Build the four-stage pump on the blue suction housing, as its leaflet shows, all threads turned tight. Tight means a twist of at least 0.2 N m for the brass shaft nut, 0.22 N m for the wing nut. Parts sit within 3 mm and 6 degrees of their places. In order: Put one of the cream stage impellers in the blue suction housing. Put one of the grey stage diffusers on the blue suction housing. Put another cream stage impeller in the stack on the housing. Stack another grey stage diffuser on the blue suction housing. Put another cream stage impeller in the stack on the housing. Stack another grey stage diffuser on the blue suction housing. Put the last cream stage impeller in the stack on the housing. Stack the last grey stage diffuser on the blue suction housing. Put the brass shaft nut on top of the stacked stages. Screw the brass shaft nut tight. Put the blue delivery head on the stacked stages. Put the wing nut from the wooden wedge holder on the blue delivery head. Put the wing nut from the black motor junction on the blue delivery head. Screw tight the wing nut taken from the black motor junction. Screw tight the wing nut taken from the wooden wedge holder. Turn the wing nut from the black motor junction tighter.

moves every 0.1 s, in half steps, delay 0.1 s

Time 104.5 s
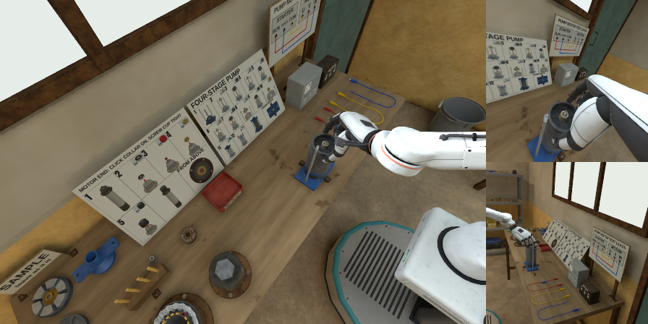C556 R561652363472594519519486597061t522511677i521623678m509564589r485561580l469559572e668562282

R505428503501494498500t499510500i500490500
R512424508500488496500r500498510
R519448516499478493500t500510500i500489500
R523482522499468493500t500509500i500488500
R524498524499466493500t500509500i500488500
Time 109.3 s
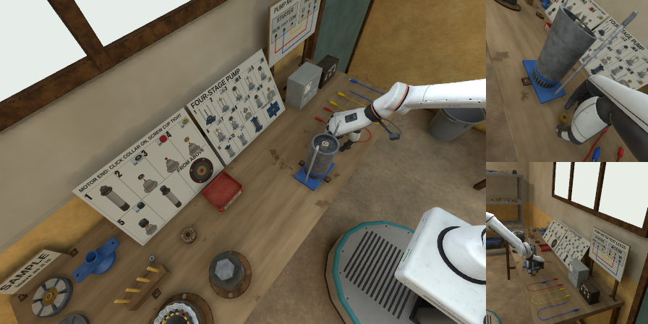C556 R583693387500600500401500513025t521534677i521599678m509562606r486557594l470555585e651568312

R500504500
R500508500
R501510498
R501498498
hold
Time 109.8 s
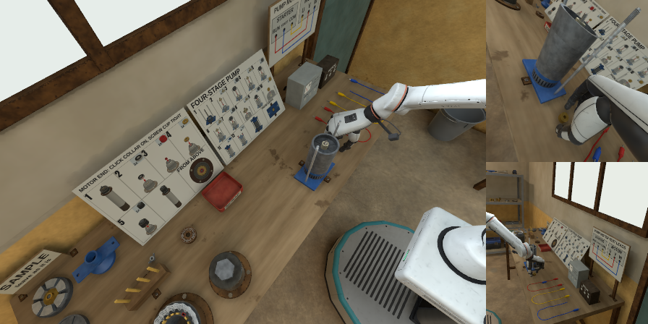C556 R583694387500600500401500513025t521534677i521599678m509562606r486557594l470555585e651568312

hold
hold
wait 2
Rt500505500i500496500
Rt500511500i500490500
Rt500513500i501488500
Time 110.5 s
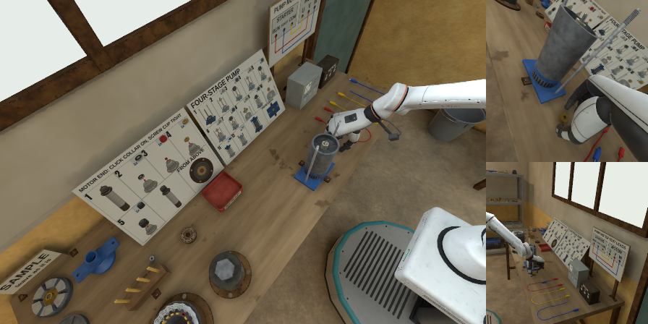C556 R583694387500600500401500513022t521536677i521597678m509562606r486557594l470555585e651568312

Rt500513500i501487500
Rt500501500i500497500
Rt501504498i501495498m500500498r500500498l500500499
Rt501509496i501491496m500499495r500500496l501500496
Rt501513496i502489496r500500496
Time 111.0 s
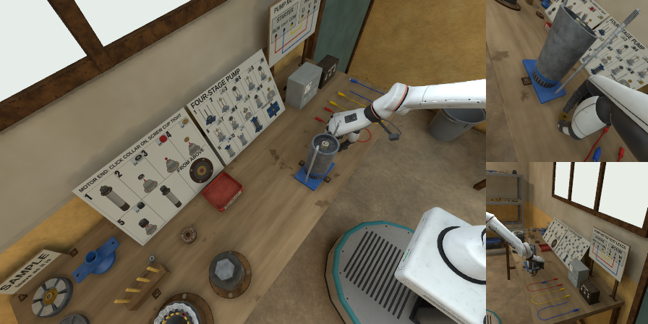C556 R583694387500600500401500513008t521545677i522587678m509562605r486557593l470555584e651568312

Rm500500495r500500496l501501496
Rm500500495r500500496l501501496
Rr500501496
Rm500500496r500501496l500501497
Rm500500496r500501496l500501497
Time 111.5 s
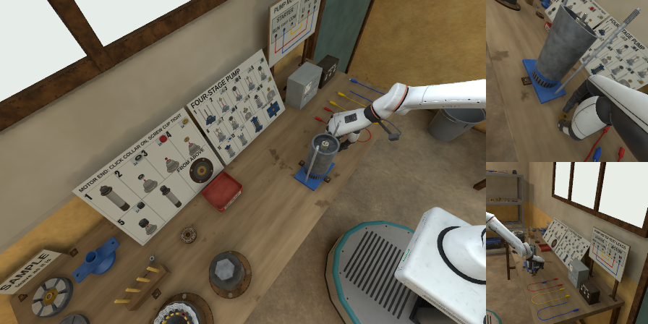C556 R583694387500600500401500513007t521546676i523586677m510561597r486557586l470556578e651568312

hold
Rm500500496r500501496l500501497
hold
Rm500501497r499501497l500501498
Rm500502498r499502498l500501498
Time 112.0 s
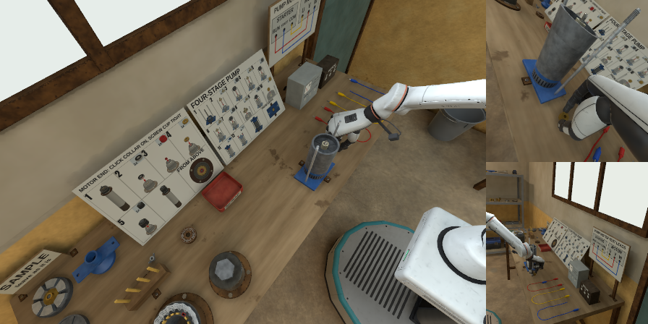C556 R583694387500600500401500513007t521546676i523586677m510562591r486558581l469558573e651568312

hold
R501492498
R501470498
R499444497
R494420493
R492404489
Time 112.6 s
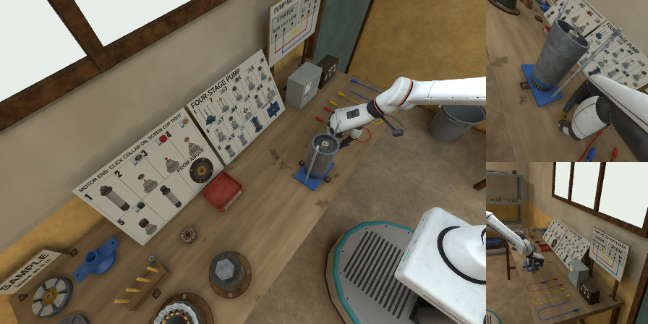C556 R583686387499600500401499513008t521546676i523586677m510564590r486560580l469559572e652567309

R490396489
R490396489
R490396489498502499500
R492398489
R490394489
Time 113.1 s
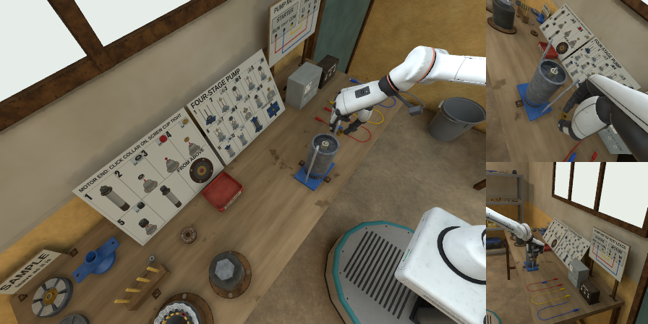C556 R580659384499600500401499514008t521546676i523586677m510564590r486560580l469559572e657564297

R490394489
R490396489
R486402487500502500500t502511497m499500499r500502499
R473408477500504500500
R462434464498504499500
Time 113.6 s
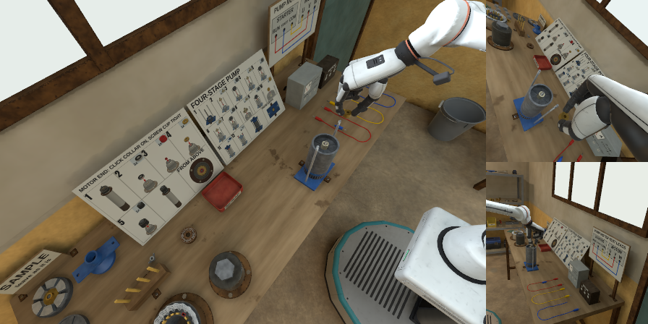C556 R576631381499600501401499515008t521546676i523586677m509564589r486561579l469559572e660563291

R446480450498504499500
R440524445499506502500
R448554451499506502500
R463564465499504502500
R479562479
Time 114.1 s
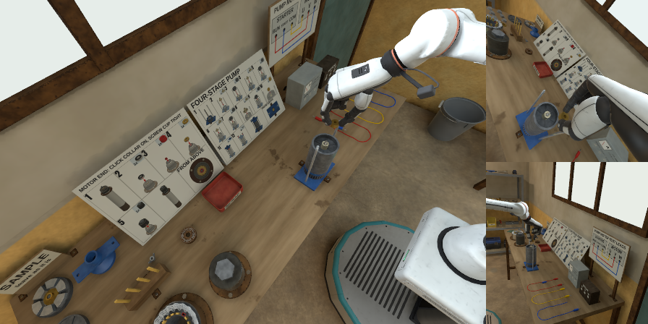C556 R562633369501600500402501520008t522546676i523586677m509564589r486561579l469559572e661562287

R491546491501502503500
R499524497
hold
hold
hold
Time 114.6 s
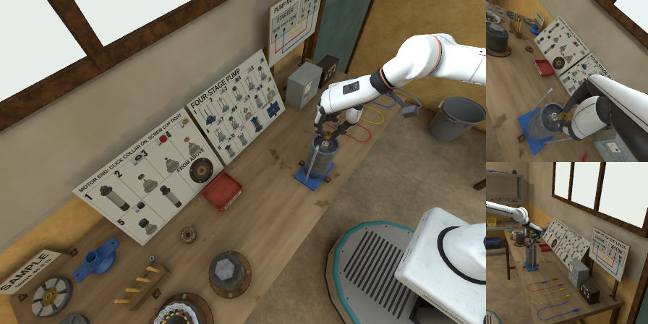C556 R560642367500600500402500521008t522546676i523586677m509564589r486561579l469559572e660562287

hold
hold
R502500501
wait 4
R501500494
R501500489502500501500
R499500488
R499500488504500502500
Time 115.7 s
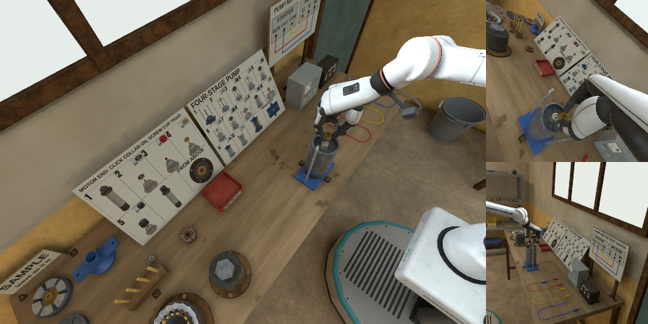C556 R560642366500600500402500521008t522546676i523586677m509564589r486561579l469559572e661562286

R497500488
R499500488502500501500
R499504493
R502508496
R503510499
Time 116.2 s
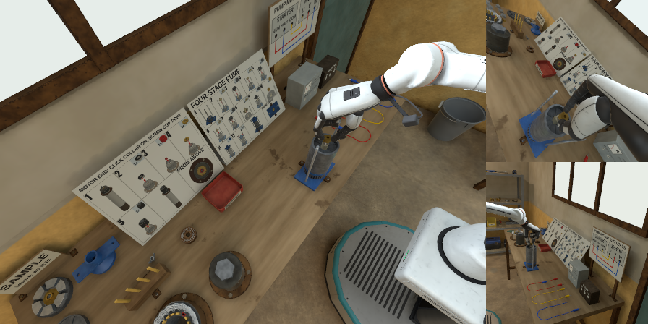C556 R559643364499600503402499521008t522546676i523586677m509564589r486561579l469559572e662562285

R502510501
R502510501
R503510499
R503508499
R502498501
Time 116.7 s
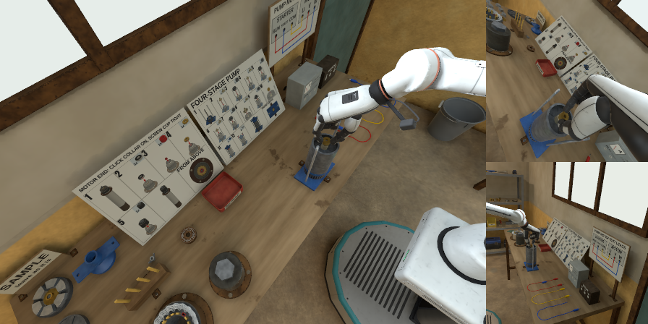C556 R559646363499600502402498521007t522547676i523587677m509564589r486561579l469559572e662562285

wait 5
Rt501506498i501493498
Rt500501500i500499500
Rt500499500i500501500
Rt500499500i500502500
Rt500498500
Rt500499500
hold
R502502501498500499500
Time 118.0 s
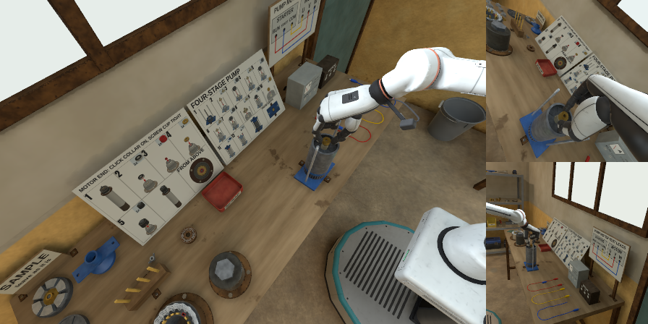C556 R559646364499600502402499521011t522544676i523589678m509564589r486561579l469559572e662562285

R501506507
R506508520496500498500
R508506530t499503500i499498500m500498517r500496515l501496513
R508502530t499504500
R503500521i499497500r500497512
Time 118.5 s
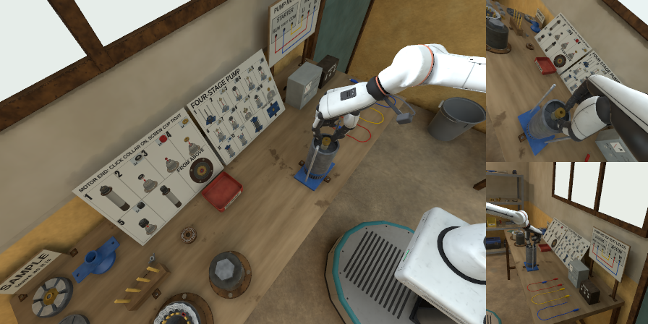C556 R560647368500600500402500521008t522545676i522589678m509561598r486558587l469556578e660562288

R499498511t500499500i499500500
R494498499t500506498i501493498m500501498r500500498l501501499
R484498486t501515496i502486496m500499495r500500496l501501496
R480498473t502518495i503483495m500499495r500500496
R484498455t502516495i502486495m500500495r500500496l501501496
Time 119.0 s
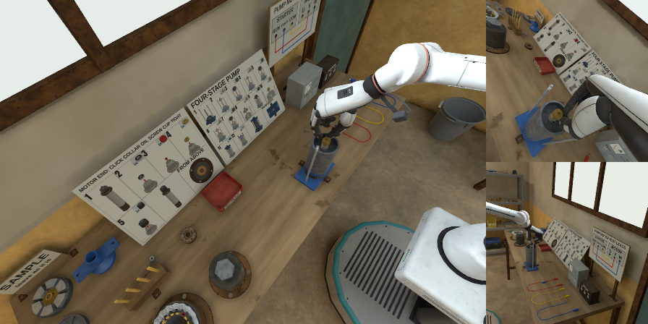C556 R558647369500600501402500521000t519555674i524577675m509561602r486557591l470556582e658563290

R489498448i501492497m500500495r500500496l501501496
R504498502500500500500t510506499i500498499r500501496
Rt512494504i499504502m500500496r500501496l500501497
Rt507486506i499506502m500500496r500501496l500501497
Ri499505502m500500496r500501496l500501497
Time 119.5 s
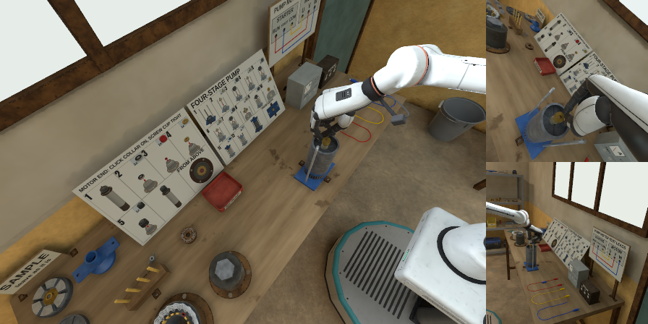C556 R557647367500600502402500521000t514564671i523577676m509562596r486558585l470557577e659563289

R503502495m500501497
Rt507487504i499506502m500500511r500499510l501498509
Rt508488503
R501498498500500500500t509488503
Rt510493502l500500503
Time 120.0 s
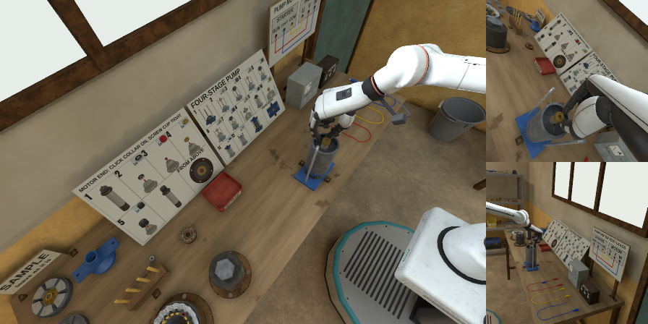C556 R557647368501600502402500521005t517547676i522585678m509561603r486557592l470556583e659563289

Rt509497501m499500501r500500501
Rt507501500
Rt506503500
R501498498500500500500t505505500
Rt504506499
Rt504507499
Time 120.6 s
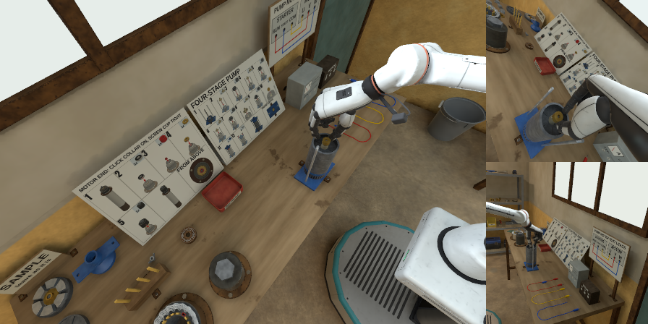C556 R557646368501600503402500520010t523542678i522585678m509561605r486557593l470556585e659563289

Rt503508498
Rt502504498i499504500
Rt502502498i499506500
Rt502501498
Rt502502498
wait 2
Rt502503499
Ri500501500
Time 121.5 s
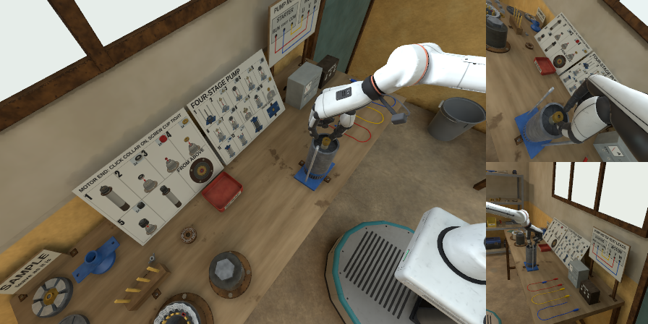C556 R557646368501600503402500520014t522541676i522590678m508562605r486557593l470556585e658563289

hold
R502496496497502501500t501503500m499500500
R503492495i500501500
R503484495
R502474496t502503500i501501500
R502468496m499500500
R501472498
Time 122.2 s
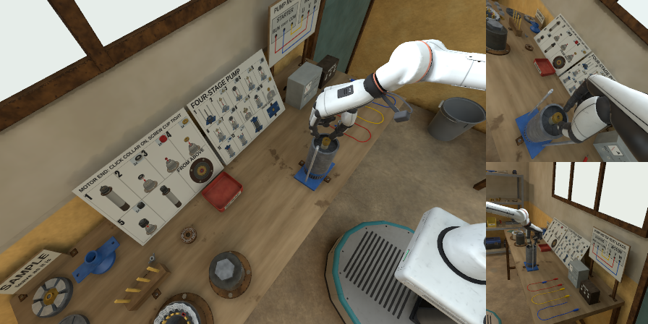C556 R557644367500600501402500521013t522542676i523590678m508562606r486557593l470556585e659563288

Rt499499501m499500500
R502494501t498498501i500501500
hold
Rt499499500i501502500m499500500
R507504503t500504500i501497500
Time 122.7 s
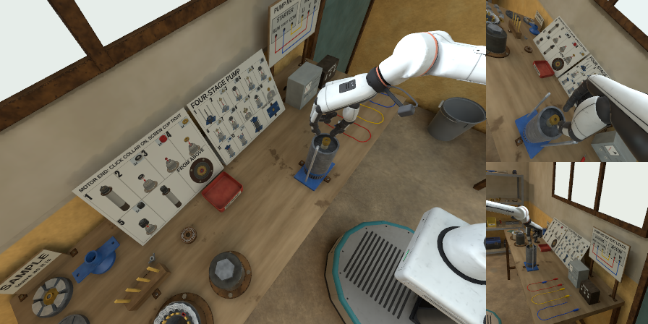C556 R557640367500600501402500521013t521542677i524590678m507562606r486557593l470556585e659563288

R518512513497500501500
R525524518
R516534512497500501500t500503499m499500499
R500532500t500507498i501495498m499500497r499500498l500500498
R484518486t500501500i501501500m499500500r500500501l500499500
